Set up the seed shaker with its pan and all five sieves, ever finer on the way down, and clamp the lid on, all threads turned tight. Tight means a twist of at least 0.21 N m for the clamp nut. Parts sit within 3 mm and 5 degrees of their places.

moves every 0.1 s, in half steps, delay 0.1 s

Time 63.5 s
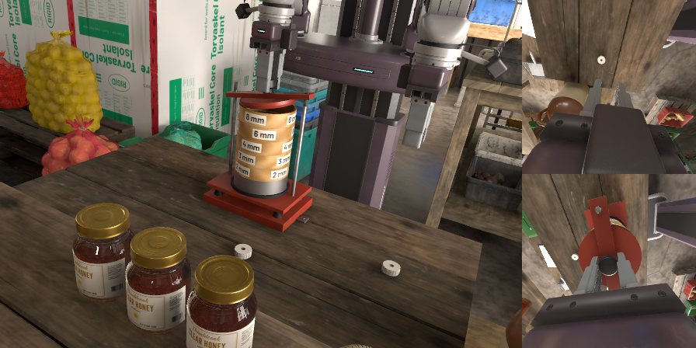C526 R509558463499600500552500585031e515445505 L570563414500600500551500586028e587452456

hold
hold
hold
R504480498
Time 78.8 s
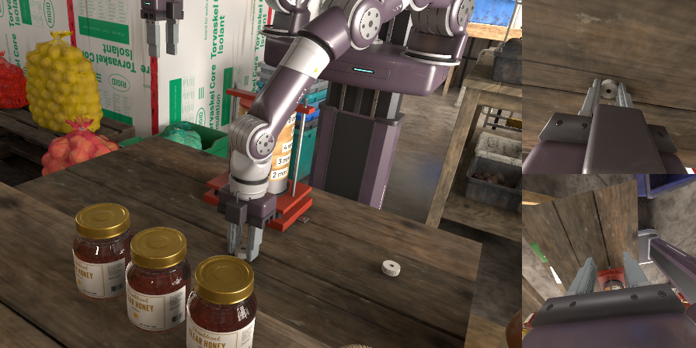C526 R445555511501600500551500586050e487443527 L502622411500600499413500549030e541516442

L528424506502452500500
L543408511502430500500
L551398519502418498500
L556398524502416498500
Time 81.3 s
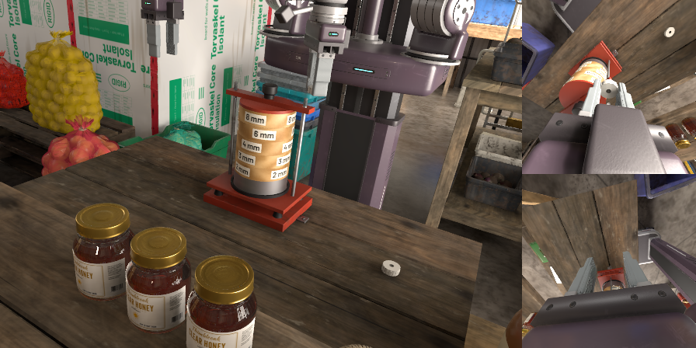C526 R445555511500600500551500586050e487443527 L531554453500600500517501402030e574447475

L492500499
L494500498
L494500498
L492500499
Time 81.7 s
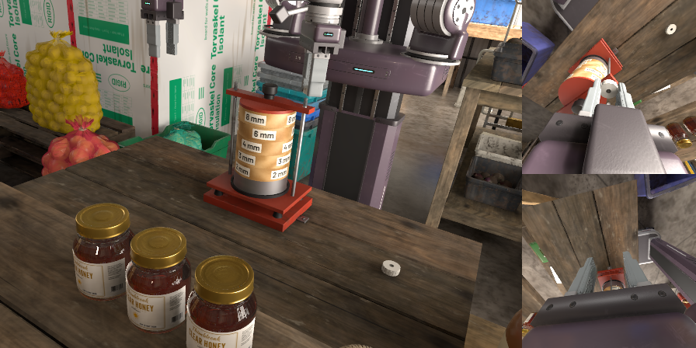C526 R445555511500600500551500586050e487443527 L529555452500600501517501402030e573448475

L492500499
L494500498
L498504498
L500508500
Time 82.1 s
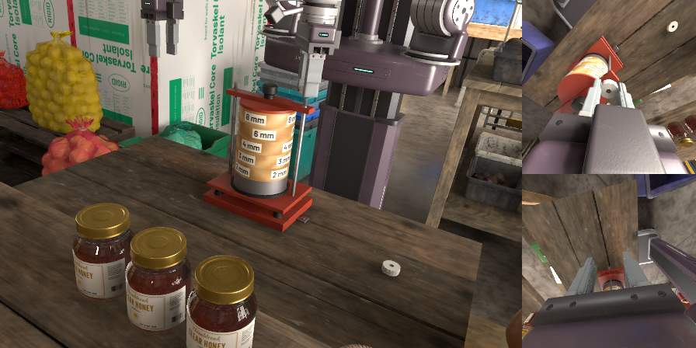C526 R445555511500600500551500586050e487443527 L527555452500600501517501402030e571449474

L502508500
L504508502
L504510502
L502512500
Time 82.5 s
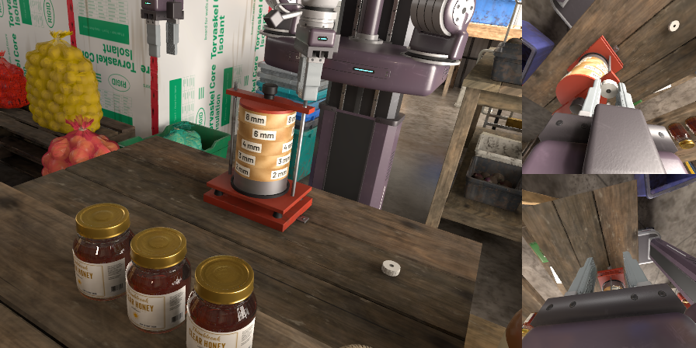C526 R445555511500600500551500586050e487443527 L527558452500600500518501402030e570450474

L502510500
L502508500
L502508500
L502508500
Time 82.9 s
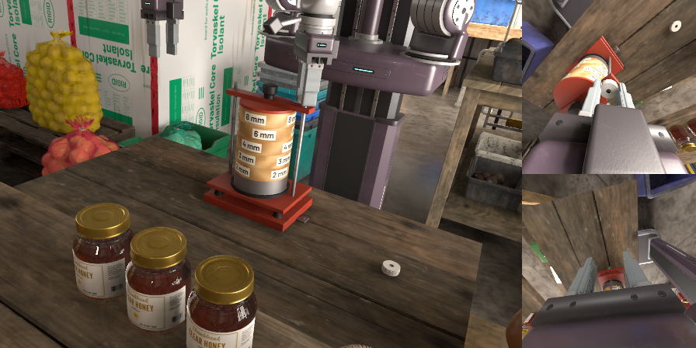C526 R445555511500600500551500586050e487443527 L527559452500600501518501402030e569451473

hold
L500500498
L502500500
hold
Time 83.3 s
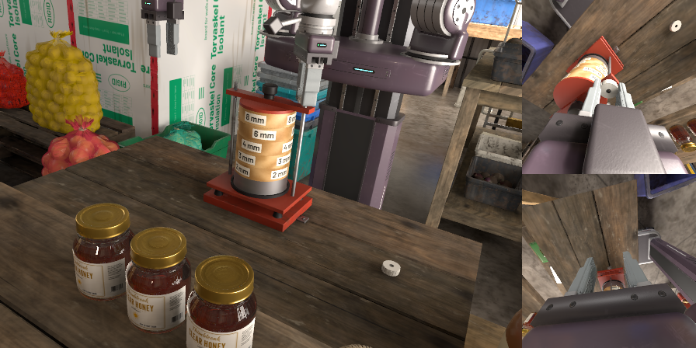C526 R445555511500600500551500586050e487444527 L527559452500600501517501402030e569451473

hold
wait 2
L502500500500548500500
L502500500500598502500
L502500500500616502500
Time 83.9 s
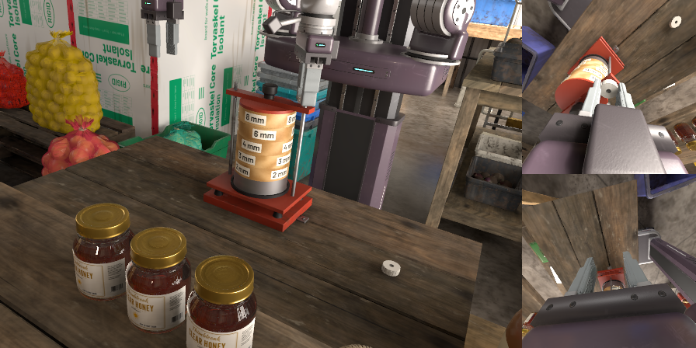C526 R445555511500600500551500586050e487443527 L527559452500600501492501400030e569451473

L502500500500616502500
L502500500500616502500
L502500500500614502500
L502500498500616500500
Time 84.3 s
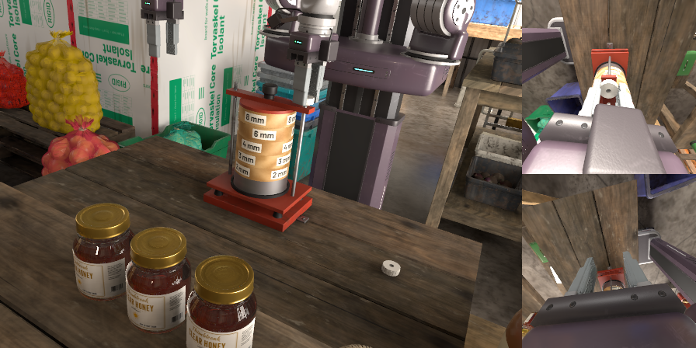C526 R445555511500600500551500586050e487443527 L527559452500600501425500434030e569450473

L502500498500616502500
L502500498500616502500
L502500498500614502500
L500500498500614502500
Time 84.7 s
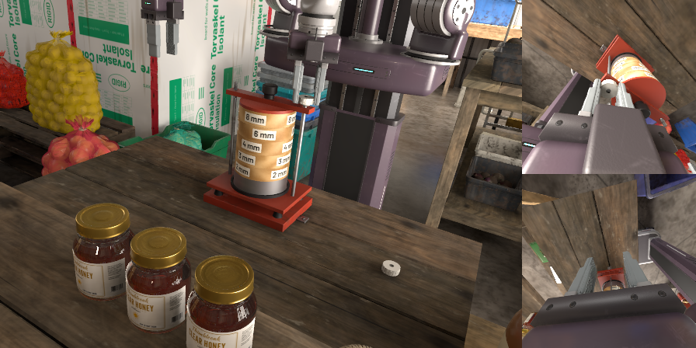C526 R445555511500600500551500586050e487443527 L527559452500600501404500528030e568450473

L500500498500616502500
L500500498500616502500
L500500500500618502500
L500500500500614504500
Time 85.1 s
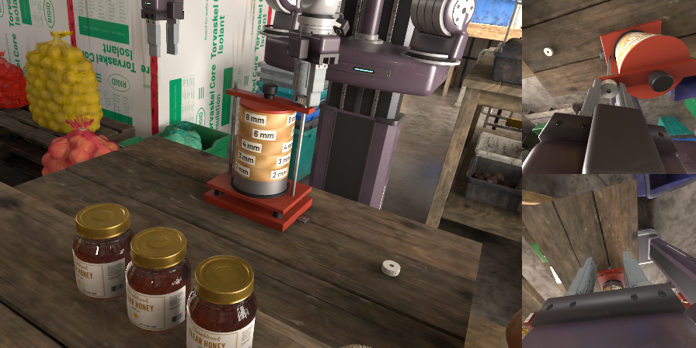C526 R445555511500600500551500586050e487443527 L527559452501600500462500593030e568450473

L500500500502614504500
L500500500502616502500
L500498500500616502500
L500498500500614502500
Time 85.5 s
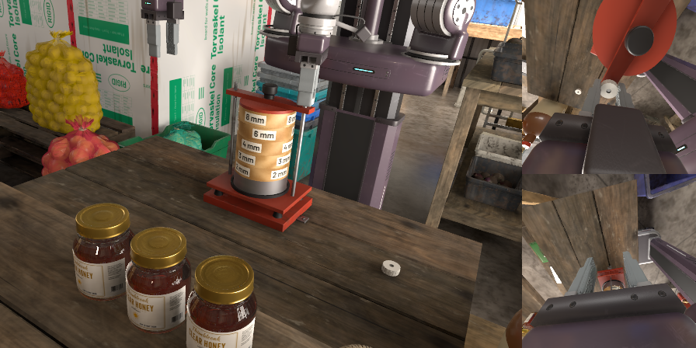C526 R445555511500600500551500586050e487443527 L527560452500600500538500593030e568450473

L500498500500614502500
L500498500500618502500
L500498500500618500500
Re500498500 L500498500500616500500e504506502
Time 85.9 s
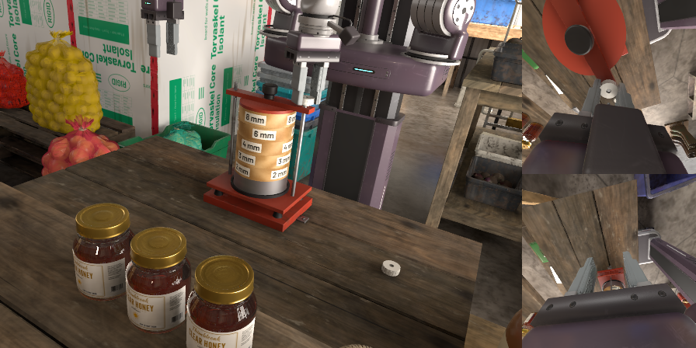C526 R445555511500600500551500586050e487443527 L527560452500600500598500518030e568450473

L502498500502614502500
L502498500502614502500
L502498500500606500511
L502500500500568502500
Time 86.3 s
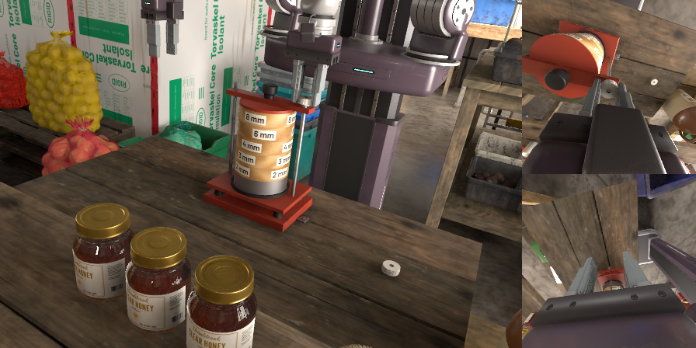C526 R445555511500600500551500586050e487443527 L527560452500600501584500445030e569451473

hold
L502498500500504500500
L502498500
hold
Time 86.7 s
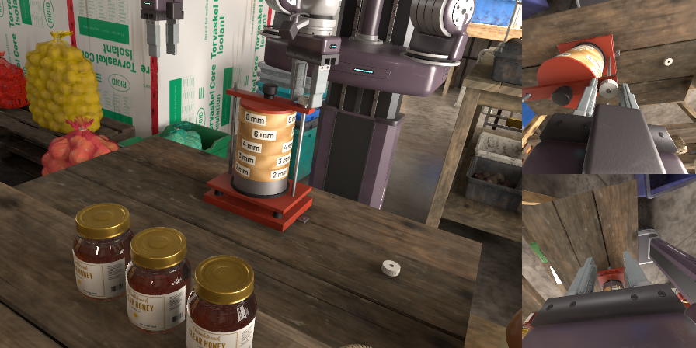C526 R445555511500600500551500586050e487443527 L527560452500600500563500422041e569451473

hold
L504498502500450500500
L504498502500400500500
L502500500500386500500
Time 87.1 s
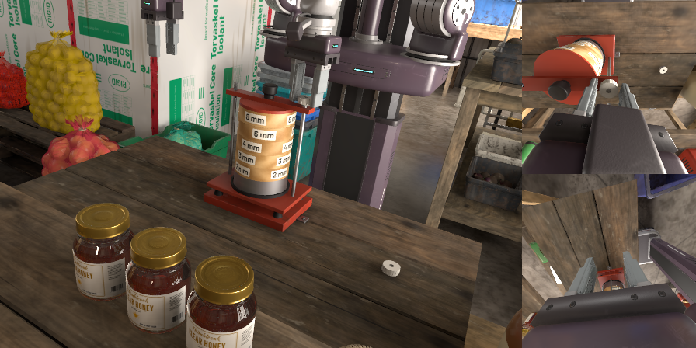C526 R445555511500600500551500586050e487443527 L527560452500600500587500451041e569451473

L502500500500384500500
L502498500500382500500
L502498502500384498500
L502500502500384498500
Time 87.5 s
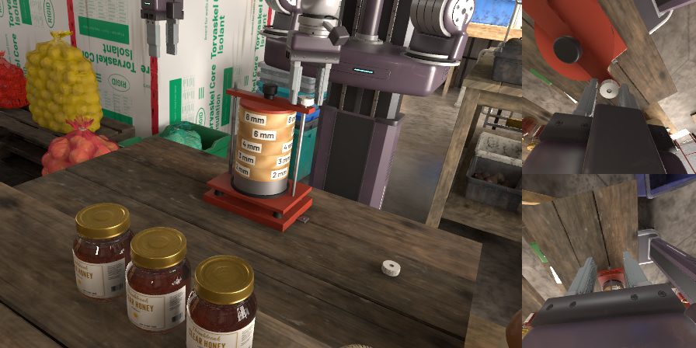C526 R445555511500600500551500586050e487443527 L527560452500600500593500537041e568451473

L502500500500386500500
L504498500500386500500
L504498500500382500500
L502498502500384500500
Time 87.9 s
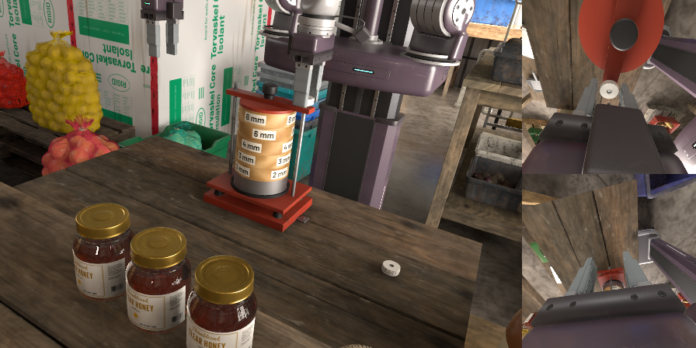C526 R445555511500600500551500586050e487443527 L527560452499600500541500591041e568451473

L502498502500384498500
L502500500500384498500
L502500500500384500500
L502498500500384500500
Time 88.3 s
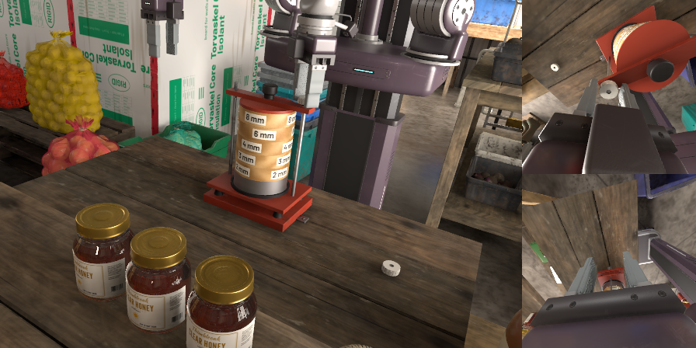C526 R445555511500600500551500586050e487443527 L527560452500600500454500589041e568450473

L502498500500386500500
L504498502500384500500
L504498502500384500500
L502500500500384500500
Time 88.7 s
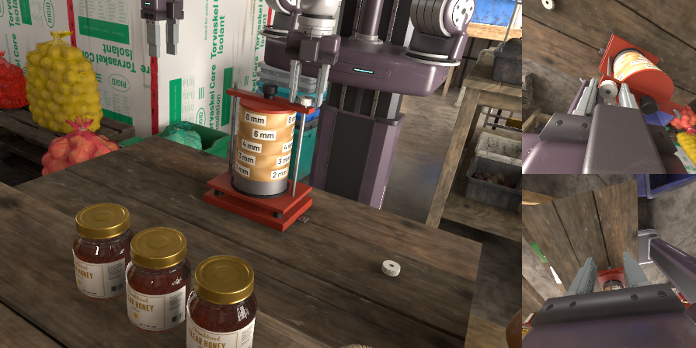C526 R445555511500600500551500586050e487443527 L527560452500600500400500509041e568450473

Re500498500 L502500500500384500500e504506502
L502498500500384500500
L502498502500384500500
L504498502500384500500
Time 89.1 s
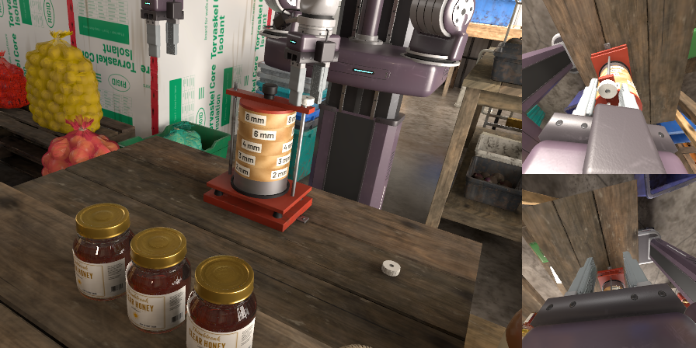C526 R445555511500600500551500586050e487443527 L527560452500600501431500428041e568451473

L502498500500384500500
L502498500500386498500
L502500500500394498460
L502500500498436500500
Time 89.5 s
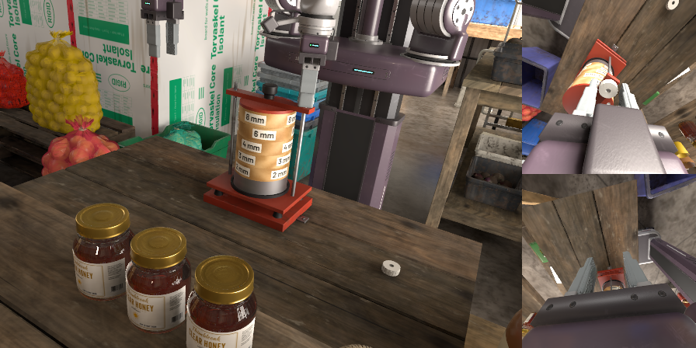C526 R445555511500600500551500586050e487443527 L527560452500600501509501400032e568451473

L502498500498476500500
hold
hold
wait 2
L502498500500550502500
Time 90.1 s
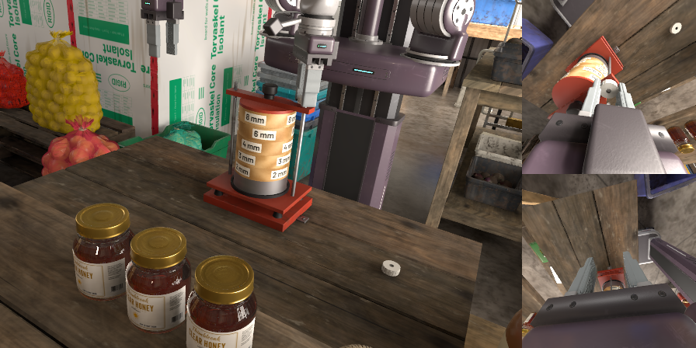C526 R445555511500600500551500586050e487443527 L527560452500600501520501402031e568451473

L502498500500600502500
L502498500500616502500
L502498500500616502500
L502498500500616502500
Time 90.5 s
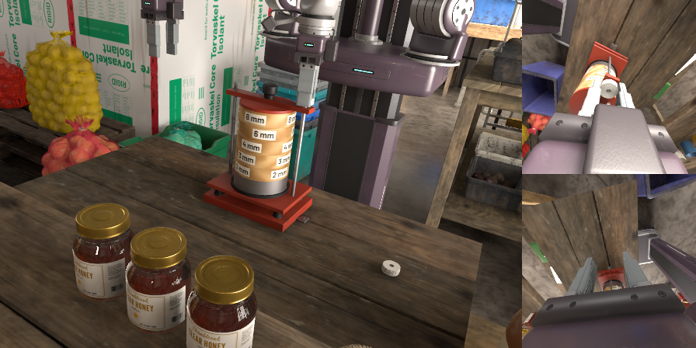C526 R445555511500600500551500586050e487443527 L527560452500600501451500413031e568451473

L502498498500618502500
L502498498500616502500
L502498498500616502500
L502498498500618502500
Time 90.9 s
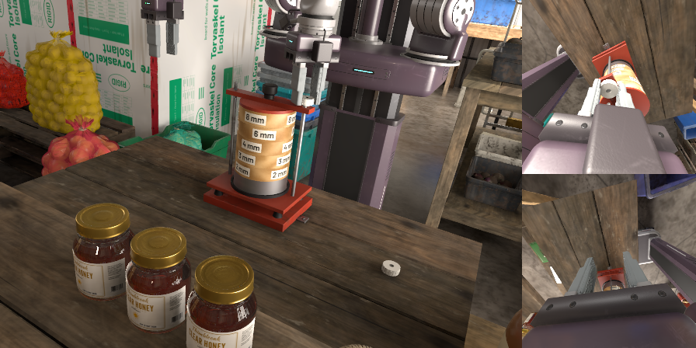C526 R445555511500600500551500586050e487443527 L527560452500600500401500483031e568450473

L502498498500616502500
L500498498500616502500
L500498498500616502500
L500498498500618502500
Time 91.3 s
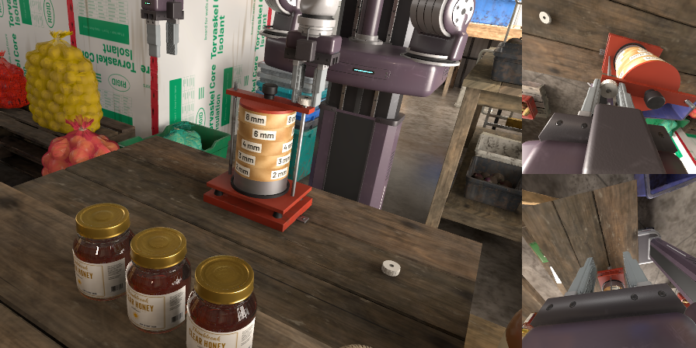C526 R445555511500600500551500586050e487443527 L527560452500600500425500566031e568450473

L500498498502616502500
L500498498502616502500
L500498500502616502500
Re500498500 L500498500502616502500e506504502
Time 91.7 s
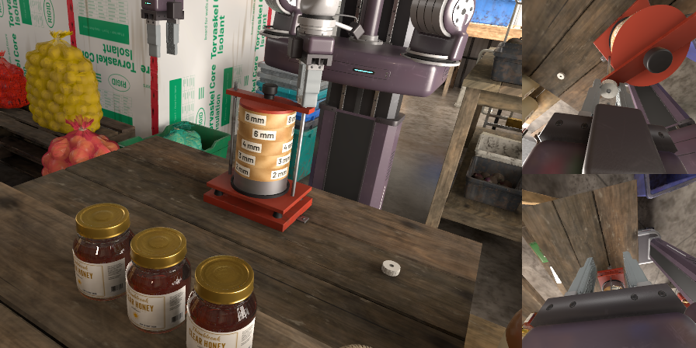C526 R445555511500600500551500586050e487443527 L527560452500600500494500600031e568450473

L500498500502616502500
L500498500500614502500
L500498500500616502500
L500498500502616502500
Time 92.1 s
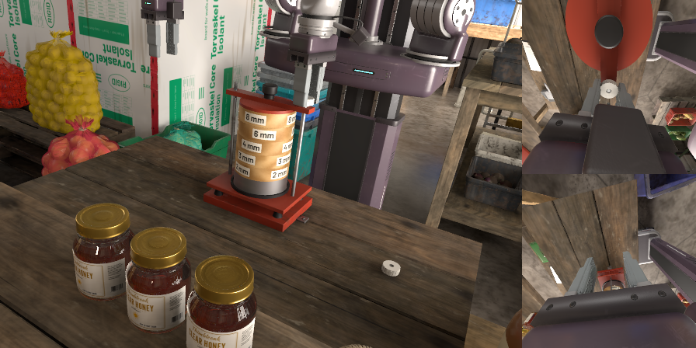C526 R445555511500600500551500586050e487443527 L527560452500600500574500567031e568451473

L500498500502616502500
L500498500500616502500
L500498500500618502500
L502498500500614502500
